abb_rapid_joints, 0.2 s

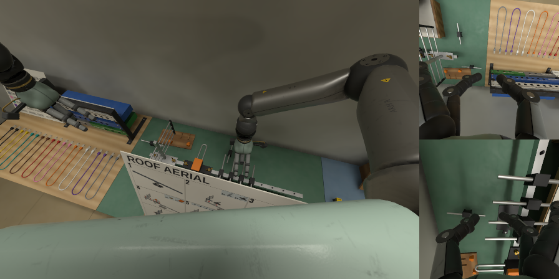R joints 88 29 -123 103 -63 -6 -6, 436 -179 159, -9 -8 -99, -98 20 7, 36, tips 0 -27 145, 23 102 129, 0 26 147, -23 102 130. L joints 129 63 -131 93 -83 16 5, 505 478 413, 0 0 -100, 33 94 0, 26, tips 0 23 144, 23 -102 129, 0 -21 147, -23 -102 129. Torso joints 935. Base. Camera 124 -3 847, 52 -4 -85, -7 -100 0
T_ROB_R: MoveAbsJ [88.0,28.9,-122.6,103.1,-63.2,-5.7,-5.5], vmax, fine, tool0;
T_ROB_R: g_MoveTo 35.5;
T_ROB_R: Set_thumb [0.0,-27.3,144.9];
T_ROB_R: Set_index [23.0,102.1,129.0];
T_ROB_R: Set_middle [0.0,25.9,146.7];
T_ROB_R: Set_ring [-23.0,102.2,129.6];
T_ROB_L: MoveAbsJ [128.6,63.3,-131.2,92.8,-83.5,15.6,4.9], vmax, fine, tool0;
T_ROB_L: g_MoveTo 25.8;
T_ROB_L: Set_thumb [0.0,22.6,144.4];
T_ROB_L: Set_index [23.0,-102.4,129.2];
T_ROB_L: Set_middle [0.0,-20.9,146.7];
T_ROB_L: Set_ring [-23.0,-102.4,128.9];
Set_torso [935.3];
Set_base [0.0,0.0,0.0];

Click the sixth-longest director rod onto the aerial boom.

T_ROB_R: MoveAbsJ [89.2,26.4,-124.7,100.8,-60.8,-5.6,-24.4], vmax, fine, tool0;
T_ROB_R: g_MoveTo 35.7;
T_ROB_R: Set_thumb [0.0,-27.2,145.0];
T_ROB_R: Set_index [23.0,102.0,128.9];
T_ROB_R: Set_middle [0.0,25.6,146.9];
T_ROB_R: Set_ring [-23.0,102.2,129.8];
T_ROB_L: g_MoveTo 25.9;
T_ROB_L: Set_thumb [0.0,21.9,144.7];
T_ROB_L: Set_index [23.0,-102.2,129.7];
T_ROB_L: Set_middle [0.0,-21.2,146.8];
T_ROB_L: Set_ring [-23.0,-102.1,129.1];
